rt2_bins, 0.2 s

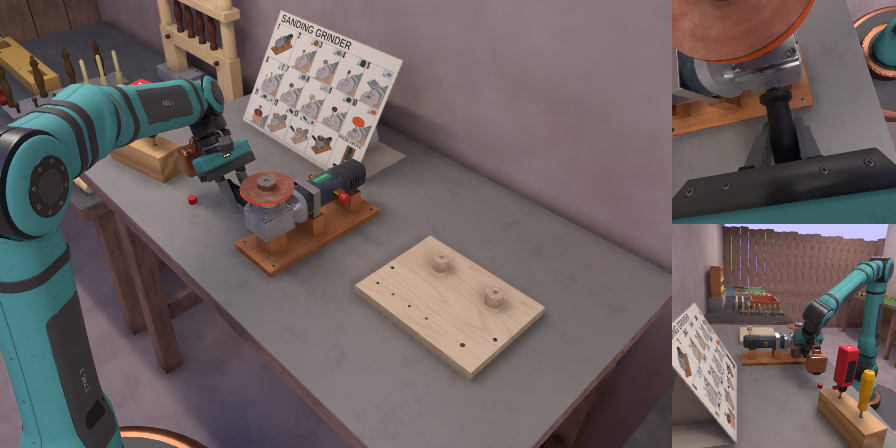R 351 460 70, 28 -41 -87, -86 -51 -4, 30. Base. Camera 341 -538 810, 16 76 -63, 98 -20 0

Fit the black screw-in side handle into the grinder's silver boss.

0 129 128 128 140 109 127 212 128 128 128
